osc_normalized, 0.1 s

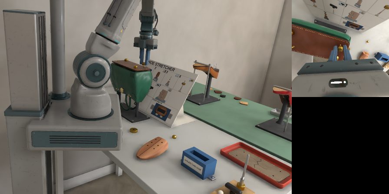R 298 385 301, 1 0 -100, 80 -60 1, 19. Base. Camera 104 -886 555, 16 93 -32, 99 -14 9

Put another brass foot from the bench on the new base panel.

[0.007, 0.007, -0.007, 0.000, 0.000, 0.000, 1.00, 0.000, 0.000, 0.000]
